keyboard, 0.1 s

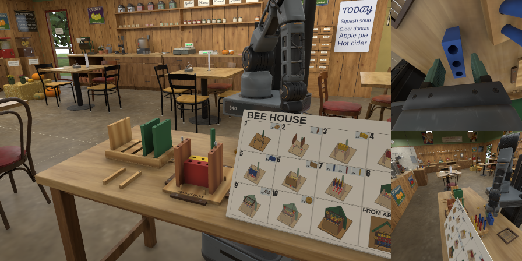R 337 383 953, -1 100 0, -68 0 -73, 56. Base. Camera 468, -1 33 94, 100 3 0

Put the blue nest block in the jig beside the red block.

-
